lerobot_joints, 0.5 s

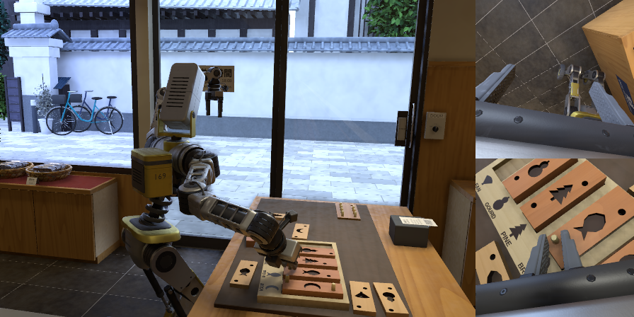R joints 100 131 -94 52 -53 97 -99, 49 -690 906, 66 27 -70, 38 -92 0, 20. L joints -26 142 40 59 130 -113 7, 432 377 1220, 0 0 -100, 0 -100 0, 110. Torso joints 341. Base. Camera -669 -1504 1403, 55 82 -19, 83 -55 2
{"right_j1.pos": 100.3, "right_j2.pos": 130.7, "right_j3.pos": -94.1, "right_j4.pos": 51.9, "right_j5.pos": -52.8, "right_j6.pos": 97.0, "right_j7.pos": -98.6, "right_grip.pos": 18, "left_j1.pos": -26.2, "left_j2.pos": 142.2, "left_j3.pos": 40.3, "left_j4.pos": 58.6, "left_j5.pos": 130.1, "left_j6.pos": -112.6, "left_j7.pos": 7.3, "left_grip.pos": 100, "t1.pos": 341.1, "forward.pos": 0.0, "left.pos": 0.0, "turn_left.pos": 0.0}

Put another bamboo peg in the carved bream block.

{"right_j1.pos": 98.6, "right_j2.pos": 134.9, "right_j3.pos": -88.7, "right_j4.pos": 68.9, "right_j5.pos": -53.9, "right_j6.pos": 91.7, "right_j7.pos": -85.2, "right_grip.pos": 18, "left_j1.pos": -26.3, "left_j2.pos": 142.2, "left_j3.pos": 40.3, "left_j4.pos": 58.5, "left_j5.pos": 130.1, "left_j6.pos": -112.7, "left_j7.pos": 7.3, "left_grip.pos": 100, "t1.pos": 340.8, "forward.pos": -0.3, "left.pos": -0.1, "turn_left.pos": 0.0}
